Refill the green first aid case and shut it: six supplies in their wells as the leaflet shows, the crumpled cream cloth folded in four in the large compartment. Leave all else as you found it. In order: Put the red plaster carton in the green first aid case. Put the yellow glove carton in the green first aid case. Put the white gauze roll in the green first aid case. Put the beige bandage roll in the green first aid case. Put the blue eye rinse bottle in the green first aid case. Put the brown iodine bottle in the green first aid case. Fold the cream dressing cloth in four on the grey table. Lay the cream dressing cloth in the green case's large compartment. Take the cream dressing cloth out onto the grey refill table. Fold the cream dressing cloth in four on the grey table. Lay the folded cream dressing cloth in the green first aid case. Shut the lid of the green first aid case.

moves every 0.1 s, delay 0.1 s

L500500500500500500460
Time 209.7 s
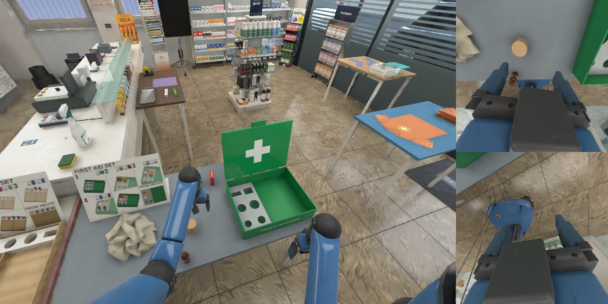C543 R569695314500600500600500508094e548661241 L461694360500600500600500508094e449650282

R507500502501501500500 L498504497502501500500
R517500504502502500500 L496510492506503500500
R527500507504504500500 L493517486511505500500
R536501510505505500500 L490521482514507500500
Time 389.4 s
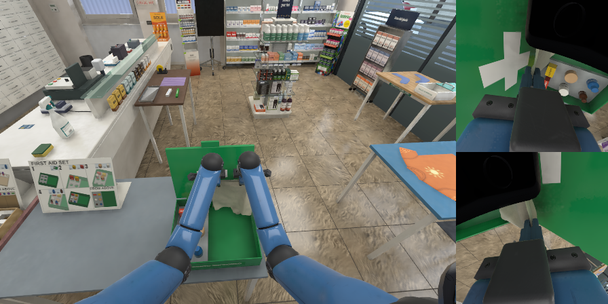C543 R513675386496593537494463593004e537649292 L481675384497593537507537407006e459645289

R502529480493501499500 L501529480493500500500
R503527468493500499500 L501527467493500500500
R503524463494500499500 L501523463494501499500
R502523465495501500500 L501522465495501499500
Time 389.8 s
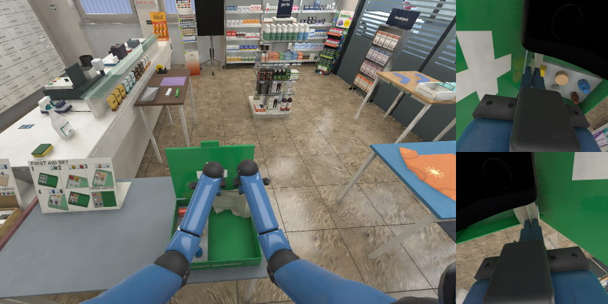C543 R513687378498596527493473596004e537650289 L482688375497596527507527404006e459646287

R502523470496501500500 L500522470496500500500
R503523474496500499500 L501523475496500500500
R503523475497500499500 L501523476
R503523476 L501522476497501499500
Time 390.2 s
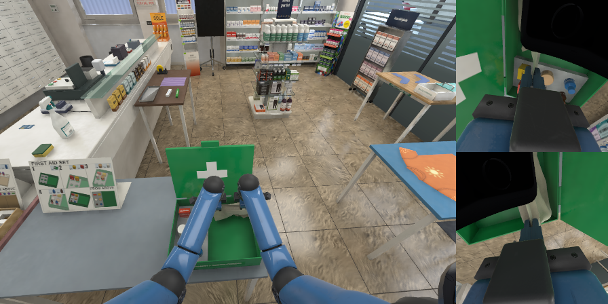C543 R514697366498598521493479597004e539655280 L483697363498598522507522403006e457652278

R502523476498501499500 L501522476
R502522475 L501522476498500500500
R502523475498500500500 L500522476498500500500
R503523476498500500500 L501522476
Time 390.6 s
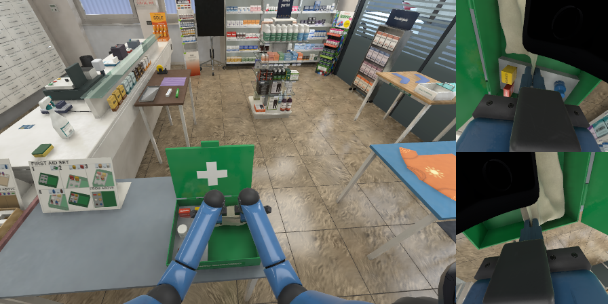C543 R515707355498598519493481598004e542658271 L483707353498598519507519402006e455656269

R503523477 L501523476498501499500
R502523476498500499500 L501523476
R502523476 L501523476498500500500
R502523476498501500500 L500522476498500500500
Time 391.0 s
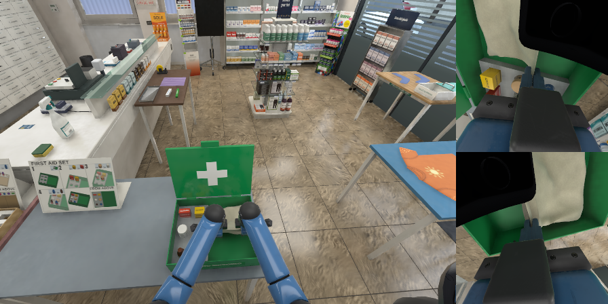C543 R515717345498599516493484598004e544660262 L484717343499599517507517402006e452658261

R503523476498501500500 L500522476498500500500
R503523475498500499500 L501523476498501499500
R503523476498500499500 L501523477498501499500
R502520479 L500520479498500500500
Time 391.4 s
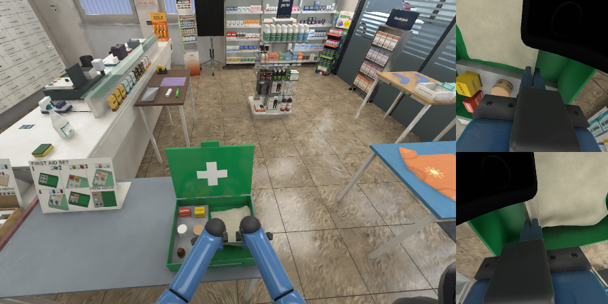C543 R516727335499599514493486599004e547661254 L485727333499599514507514401006e450660254

R502516483 L500515483
R502509490499501500500 L500509490
R501504496
hold
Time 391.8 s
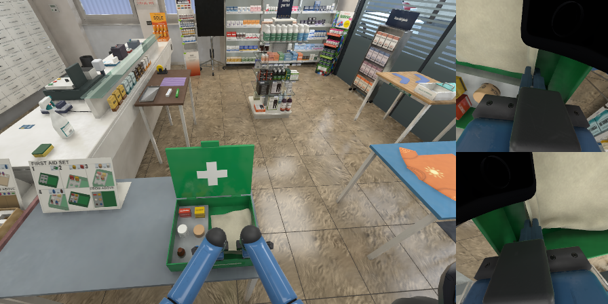C543 R517732330498599513493487599004e549662250 L485732327498599513507513401006e449661250

hold
R501500499500500499500
R501499499 L499500499
hold
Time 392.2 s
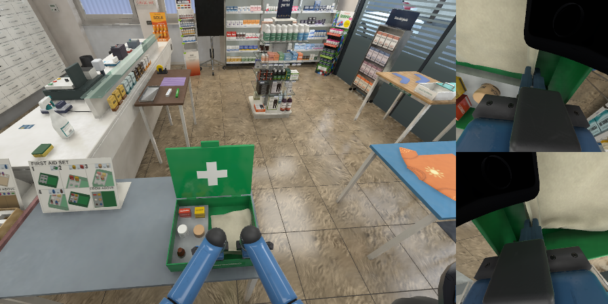C543 R517733329499599513493487599004e549662249 L485732327499599513507513401006e449661250

hold
hold
hold
hold
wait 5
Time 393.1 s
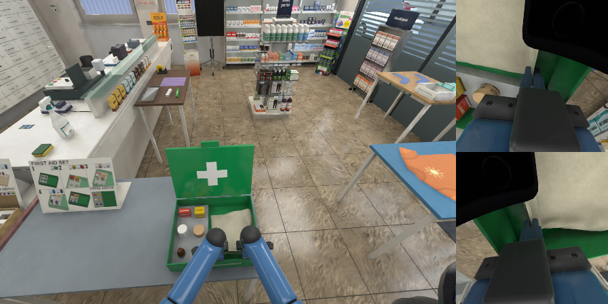C543 R517732329499599513493487599004e549662249 L485732327499599513507513401006e449661250

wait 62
R501498501 L499498501
R500488506502500500500 L499487506501501500500
R500475513504500500500 L499474513504501500500
R500463519506501500500 L498462519506500500500
R499455524507501500500 L497455523507500500500
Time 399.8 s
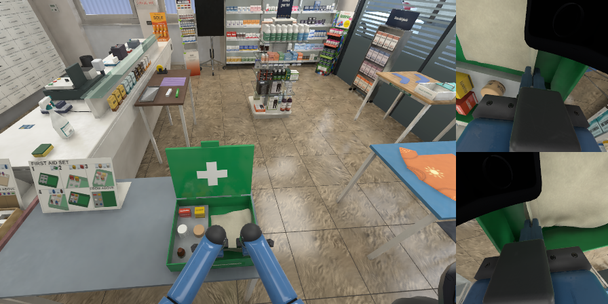C543 R516727332498599516493484599004e549662250 L485727330499599516507516401006e449661250

R499452526507500500500 L497452527507500500500
R499452527507500500500 L498453528507500501500
R499453530507501500500 L498453529506500501500
R499454531506501500500 L497453531506500501500
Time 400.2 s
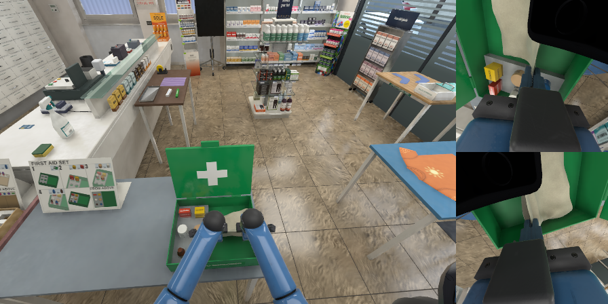C543 R516707343497597526493474596004e547661255 L484707341498597526507526404006e450660254

R499455531506500499500 L497455532506500501500
R499455532506500499500 L498456532506501500500
R498454531506501500500 L497454531506500500500
R498454530506501500500 L496453530506500501500
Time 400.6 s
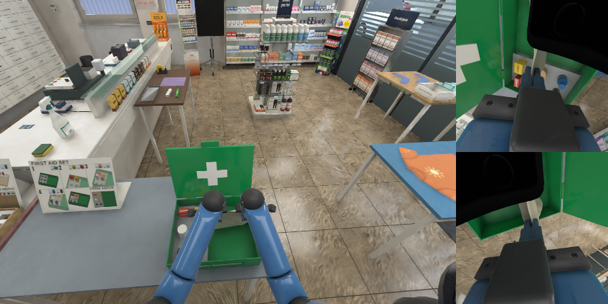C543 R515687357497594535493465593004e543660266 L483687354497594535506535406006e454657265

R498453528507500500500 L497453528507500501500
R498451526508500500500 L497452526508500500500
R498451523508500500500 L496451523508500500500
R498453520508500500500 L496453520508500501500
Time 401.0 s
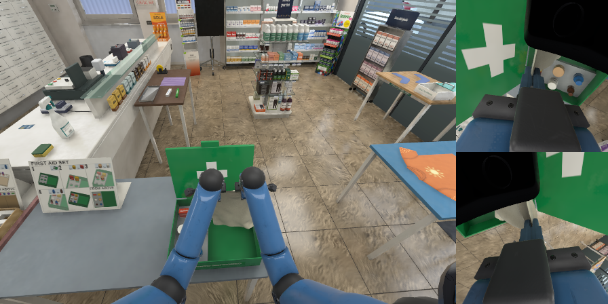C543 R513667369496590544494456589004e539656279 L482667367497590544507544411006e457652276

R498462516507501500500 L497462515506500501500
R499473511505501500500 L498473511504500500500
R500486506 L499486506503500500500
hold
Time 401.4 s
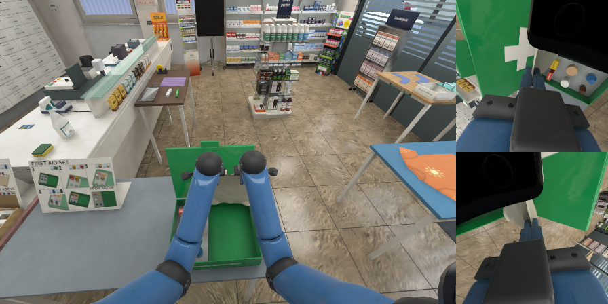C543 R512650376496585552494447585004e536651287 L481650374496585552506552415006e460648284

hold
hold
hold
B500504500
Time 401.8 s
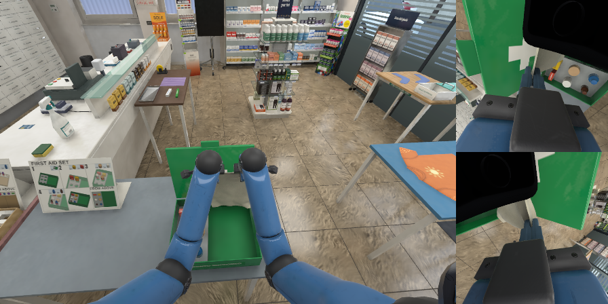C543 R512649377496585553494447585004e535651288 L481649374496585553506553416006e460648284

B499509500
L498500499 B499515500
B498520500
B498527500
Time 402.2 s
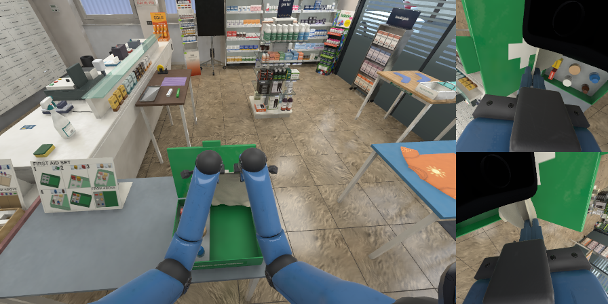C543 R512649376496585553494447585004e534651288 L480649374496585553506553416006e459648283

L497500499 B497532499
B497537499
B496541500
B496545500
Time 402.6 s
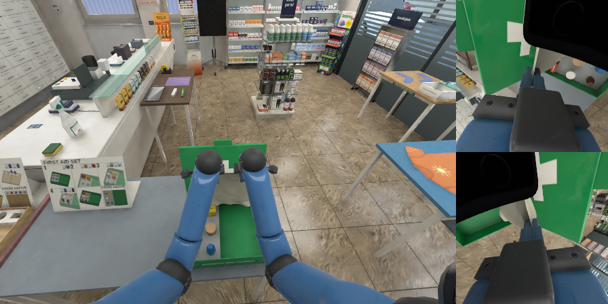C543 R512649377496585553494447585004e535651288 L481649374496585553506553416006e460648284

B496549499
B496553499
B495555499
B495558499
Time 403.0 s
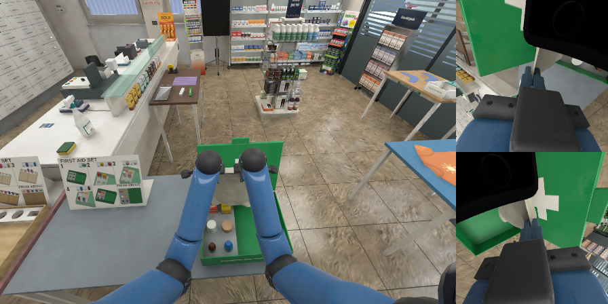C543 R512649377496585553494447585004e535651288 L480649374496585553506553416006e459648284

B495560499
B495561499
B494561499
B494562499
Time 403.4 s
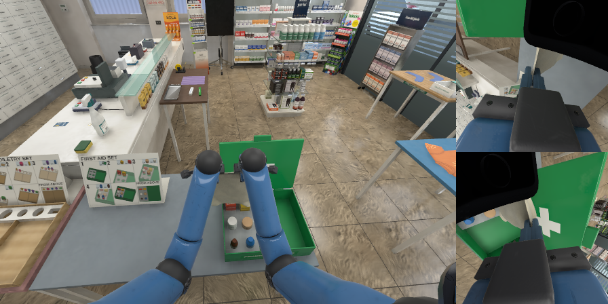C543 R512649377496585553494447585004e535651288 L481649374496585553506553416006e460648284

B495562500
B495561500
B495559499
B495556499
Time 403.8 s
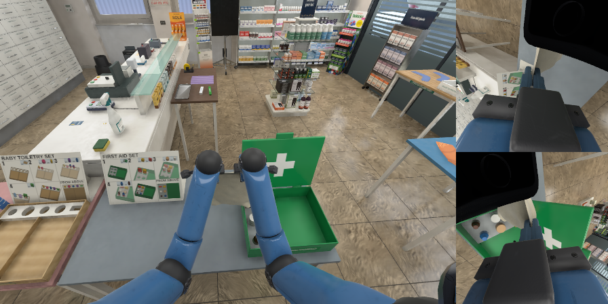C543 R512649377496585553494447585004e535651288 L481649374496585553506553416006e460648284

B495554499
B496551499
B496547499
B496543500
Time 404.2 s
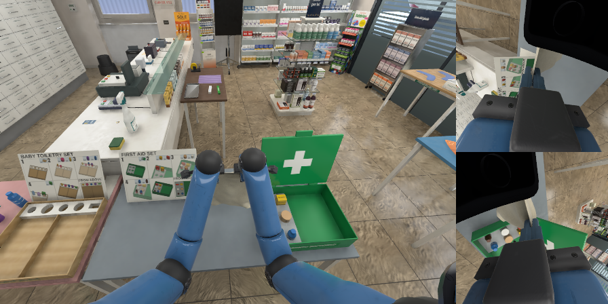C543 R512649377496585553494447585004e536651288 L481649374496585553506553416006e460648284

B496539500
B497534499
B498528499
B498523500
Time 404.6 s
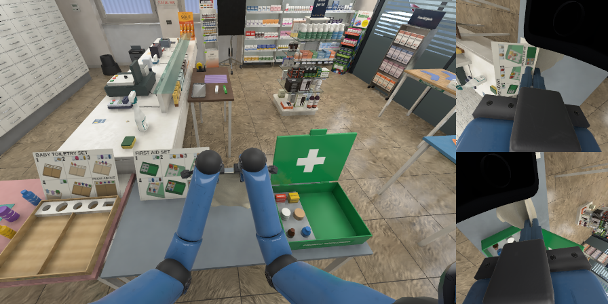C543 R512649377496585553494447585004e536651288 L481649374496585553506553416006e461648284

B499518500
B499512500
B500506500
hold
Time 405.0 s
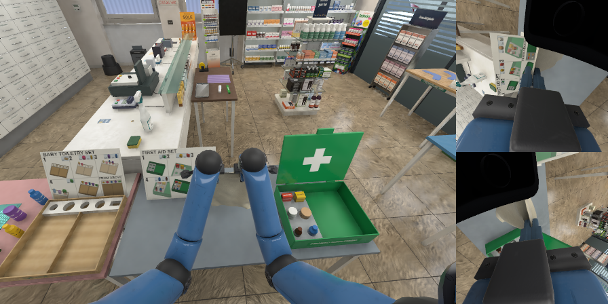C543 R512649377496585553494447585004e536651288 L481649374496585553506553416006e461648284

hold
hold
hold
hold
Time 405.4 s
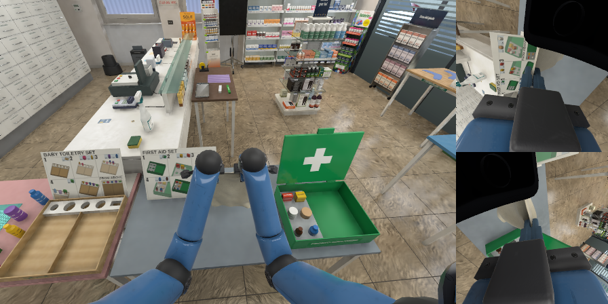C543 R512649377496585553494447585004e535651288 L480649374496585553506553416006e460648284

R499499499500500500500
R499501500
R501506500e500506500 L500506500e500506500
R502514500e500515500 L501514500e500514500
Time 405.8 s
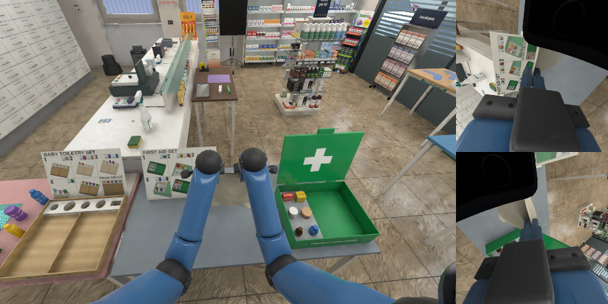C543 R512649377495585553494447585004e536651288 L481649374496585553506553416006e460648284

R501522500e500521499 L501522500e500521499
R500526500e501523497 L500526500e499523497
R500526499e501522497 L499526499e499523497
R500522499e500521498 L500522499e500521499
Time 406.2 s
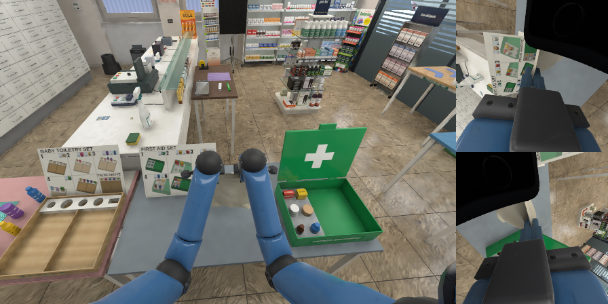C543 R512650377495585553494447585004e535651288 L481650374496585553506553416006e460648283

R501519499e500520500 L500519499e500520500
R501518500e500520500 L500519499e500520500
R501515500e499519503 L500515499e501519502
Re499511503 L500508500e501511502
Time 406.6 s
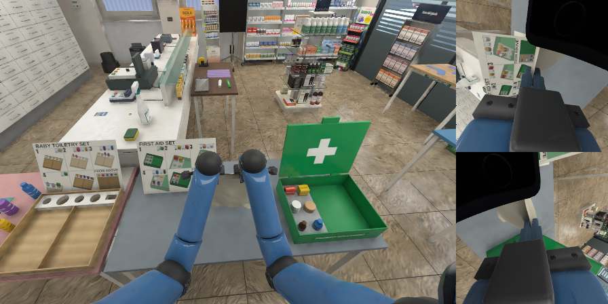C543 R512650377495585553494447585004e536651288 L481650374496585553506553416006e460648283

hold
L500499499
hold
hold
